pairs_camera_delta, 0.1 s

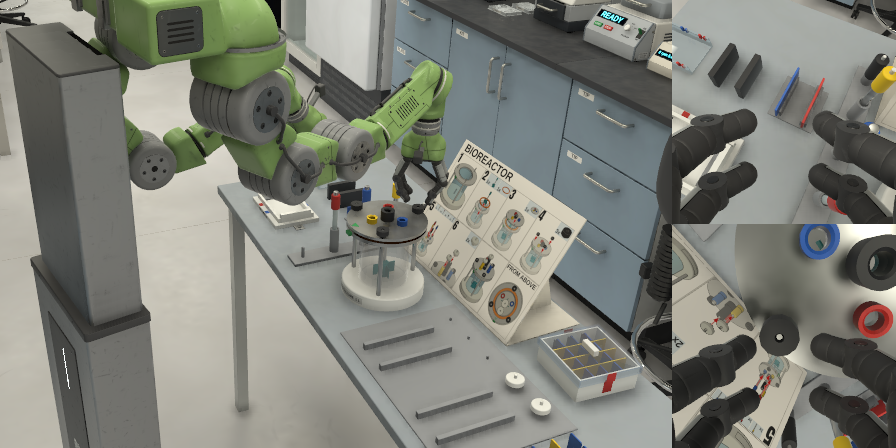R 181 -65 1815, -4 87 49, -98 -14 17, 31, tips 19 -23 147, 18 24 146, -18 24 146, -18 -24 146. L -24 -179 1927, 40 42 81, 76 34 -55, 32, tips 18 24 147, 18 -24 147, -18 -25 147, -18 24 147. Base. Camera 1033, 3 -87 -49

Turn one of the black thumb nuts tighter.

R: position x=+2 y=+12 z=+7 rotation rx=+0.2 ry=-2.7 rz=-1.9 grip=-1 thumb thumb_x=+0 thumb_y=+0 thumb_z=+0 index index_x=+0 index_y=+0 index_z=+0 middle middle_x=+0 middle_y=+0 middle_z=+0 ring ring_x=+0 ring_y=+1 ring_z=+0 | L: position x=+0 y=+0 z=+0 grip=+1 index index_x=+0 index_y=+0 index_z=+1 middle middle_x=+0 middle_y=+0 middle_z=+0 ring ring_x=+0 ring_y=+0 ring_z=+0 | base forward=+0 left=+0 turn_left=+0.0
